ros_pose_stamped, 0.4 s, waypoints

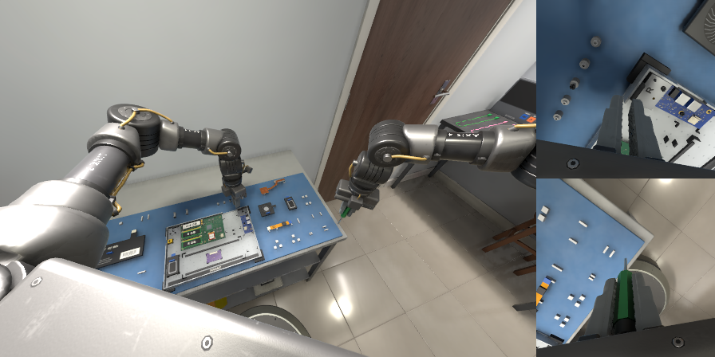R 506 -160 167, 0 0 -100, -15 -99 0, 16. L 511 253 61, -11 -1 -99, -63 -78 8, 9. Base. Head 14 48. Camera 126 19 693, 65 16 -74, 24 -97 0
right_pose: {position: {x: 0.5058, y: -0.1597, z: 0.1671}, orientation: {x: -0.997, y: 0.076, z: 0.001, w: 0.001}}
right_gripper: {position: 0.0156}
left_pose: {position: {x: 0.5113, y: 0.2525, z: 0.0614}, orientation: {x: 0.941, y: -0.334, z: -0.052, w: 0.023}}
left_gripper: {position: 0.0086}
base: {forward: 0.0000, left: 0.0000, turn_left: 0.000}
head: {pan: 0.243, tilt: 0.836}

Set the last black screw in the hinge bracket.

right_pose: {position: {x: 0.5060, y: -0.1594, z: 0.1671}, orientation: {x: -0.997, y: 0.076, z: 0.001, w: 0.001}}
right_gripper: {position: 0.0000}
left_pose: {position: {x: 0.5409, y: 0.3048, z: 0.0518}, orientation: {x: 0.945, y: -0.324, z: -0.052, w: -0.015}}
left_gripper: {position: 0.0093}
head: {pan: 0.241, tilt: 0.836}
